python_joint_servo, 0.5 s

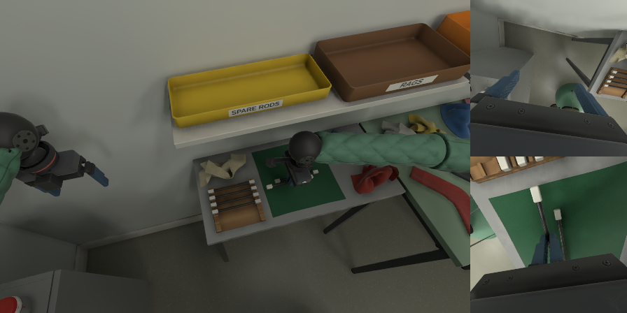R joints 90 33 -88 110 90 -92 -15, 703 -31 44, 0 0 -100, 100 3 0, 6. L joints 130 69 -117 96 104 -98 25, 729 562 240, 0 0 -100, 0 -100 0, 110. Torso joints 451. Base. Camera 417 211 748, 52 -9 -85, -21 -98 -3
right.servo_j([1.564, 0.583, -1.527, 1.918, 1.573, -1.609, -0.264])
right.gripper.move(0.006)
left.servo_j([2.265, 1.198, -2.050, 1.674, 1.822, -1.714, 0.435])
left.gripper.move(0.110)
torso.move(0.451)
base.move(0.000, 0.000, 0.000)

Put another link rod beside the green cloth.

right.servo_j([1.541, 0.647, -1.531, 1.913, 1.550, -1.599, -0.332])
right.gripper.move(0.000)
left.servo_j([2.261, 1.199, -2.051, 1.675, 1.820, -1.711, 0.435])
torso.move(0.452)
